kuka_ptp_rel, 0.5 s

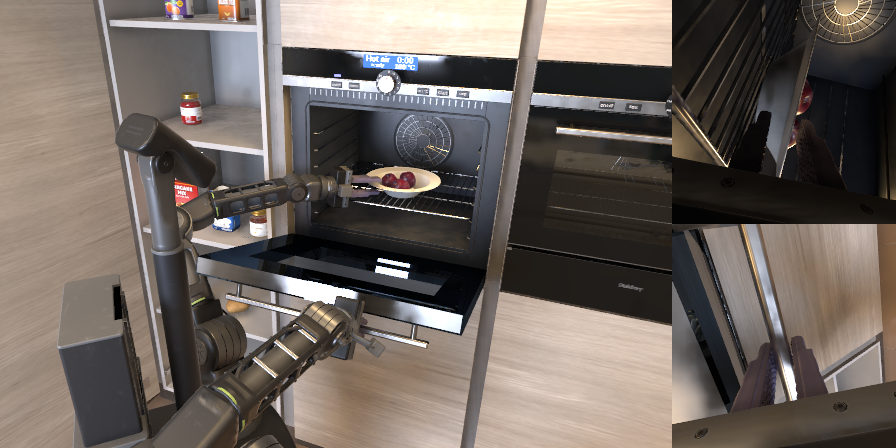R joints -23 -41 13 141 11 37 68, 325 -6 994, 56 60 -57, -40 -40 -82, 18. L joints -59 -32 -61 102 -55 11 97, 601 476 1109, 99 5 -12, 12 0 99, 28. Torso joints 342. Camera -72 -806 1640, 36 84 -41, 92 -39 1

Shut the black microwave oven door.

R: PTP_REL {A1 -0.02, A2 0.02, A3 -0.06, A4 0.09, A5 0.00, A6 -0.10, A7 -0.05}
R: GRIP(9.0)
L: PTP_REL {A1 18.11, A2 -10.68, A3 20.71, A4 10.00, A5 -2.83, A6 8.96, A7 3.51}
